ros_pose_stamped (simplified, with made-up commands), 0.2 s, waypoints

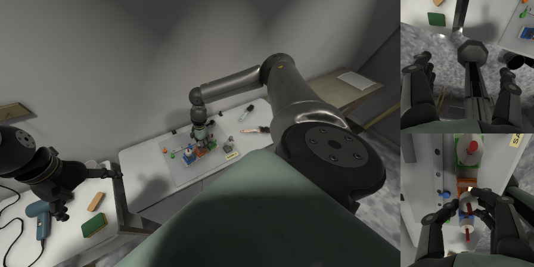R 452 -324 125, -4 -1 -100, -100 -6 4, 31, tips 0 -23 146, 23 15 145, 0 26 147, -23 15 145. L 392 124 381, 0 0 -100, 0 -100 0, 126, tips 0 76 145, 23 -74 147, 0 -74 147, -23 -74 147. Base. Head -39 53. Camera 113 -48 801, 46 -38 -80, -63 -78 0
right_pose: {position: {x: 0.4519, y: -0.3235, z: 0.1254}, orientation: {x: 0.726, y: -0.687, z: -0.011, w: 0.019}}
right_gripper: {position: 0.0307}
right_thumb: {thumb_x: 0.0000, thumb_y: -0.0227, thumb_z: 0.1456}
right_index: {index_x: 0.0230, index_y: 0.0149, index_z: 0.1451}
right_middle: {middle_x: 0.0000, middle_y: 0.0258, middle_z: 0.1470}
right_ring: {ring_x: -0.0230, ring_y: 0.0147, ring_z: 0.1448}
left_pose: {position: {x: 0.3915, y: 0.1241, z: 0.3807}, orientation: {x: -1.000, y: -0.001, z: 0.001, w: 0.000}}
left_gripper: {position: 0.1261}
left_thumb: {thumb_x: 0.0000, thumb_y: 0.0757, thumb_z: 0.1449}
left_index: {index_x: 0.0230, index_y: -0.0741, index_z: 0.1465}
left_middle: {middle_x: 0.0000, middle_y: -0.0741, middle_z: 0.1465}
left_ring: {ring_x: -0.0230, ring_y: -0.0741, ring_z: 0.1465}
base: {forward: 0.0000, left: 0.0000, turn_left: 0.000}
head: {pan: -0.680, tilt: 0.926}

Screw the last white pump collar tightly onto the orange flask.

right_pose: {position: {x: 0.4515, y: -0.3247, z: 0.1244}, orientation: {x: 0.538, y: -0.842, z: -0.016, w: 0.016}}
right_gripper: {position: 0.0159}
right_thumb: {thumb_x: 0.0000, thumb_y: -0.0140, thumb_z: 0.1432}
right_index: {index_x: 0.0230, index_y: 0.0150, index_z: 0.1447}
right_middle: {middle_x: 0.0000, middle_y: 0.0118, middle_z: 0.1431}
right_ring: {ring_x: -0.0230, ring_y: 0.0148, ring_z: 0.1447}
left_pose: {position: {x: 0.3913, y: 0.1240, z: 0.3807}, orientation: {x: -1.000, y: -0.001, z: 0.002, w: 0.000}}
base: {forward: -0.0002, left: -0.0002, turn_left: 0.000}
